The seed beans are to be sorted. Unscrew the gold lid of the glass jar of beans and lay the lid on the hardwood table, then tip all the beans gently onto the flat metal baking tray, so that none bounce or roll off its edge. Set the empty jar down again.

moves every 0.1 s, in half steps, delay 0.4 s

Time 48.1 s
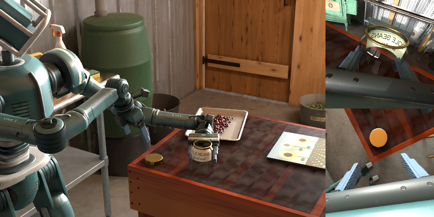C523 R469691651525594524569500428090e413650577 L526710642491520402400500509073e459693715

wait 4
L500500500500500500537
hold
hold
hold
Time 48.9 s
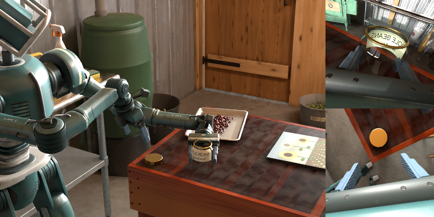C523 R469691651525594524569500428090e413650577 L526710642491520402400500509073e459694715

hold
hold
hold
L502500509
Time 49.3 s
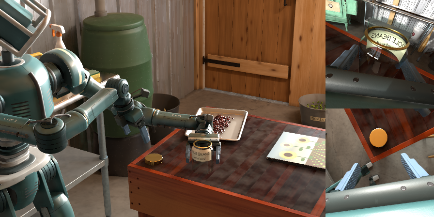C523 R469691651525594524569500428090e413650577 L526710642491520402400500509096e459694715

L502498521502500501500
L503494540
L505486554
L508478567
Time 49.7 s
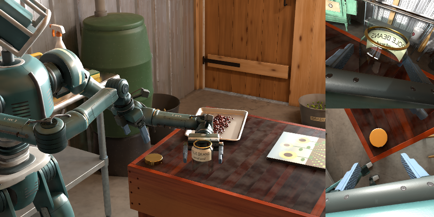C523 R469691651525594524569500428090e413650577 L526710642491520402400500509110e459693715

L507470575
L507466575
L506464566
L505466554
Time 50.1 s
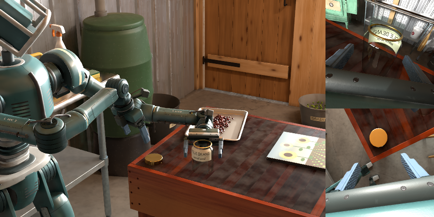C523 R469691651525594524569500428090e413650577 L527707653491521403400500509110e459691721

L504470543
L504476530
L502482521
L501490513
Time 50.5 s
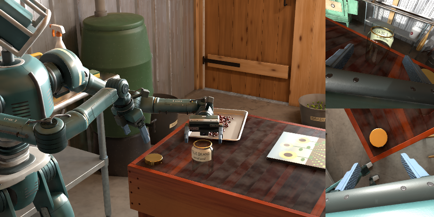C523 R469691651525594524569500428090e413650577 L528700666491521403400500509110e459688727

hold
hold
hold
hold
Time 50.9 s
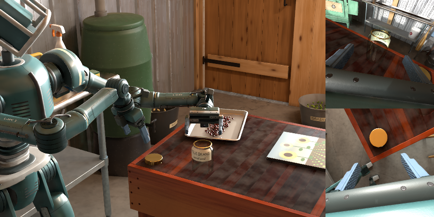C523 R469691651525594524569500428090e413650577 L529695672491521403400500509110e459685731

hold
hold
hold
hold
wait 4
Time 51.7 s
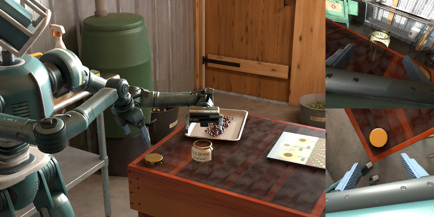C523 R469691651525594524569500428090e413650577 L529695672491521403400500509110e459685731

hold
hold
hold
hold
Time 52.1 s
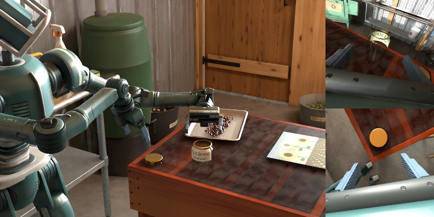C523 R469691651525594524569500428090e413650577 L529695672491521403400500509110e459685731

hold
hold
hold
hold
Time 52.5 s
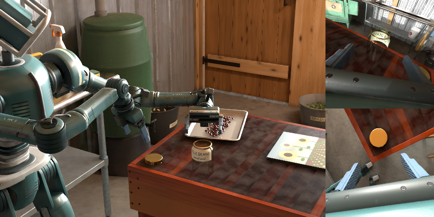C523 R469691651525594524569500428090e413650577 L529695672491521403400500509110e459685731

done
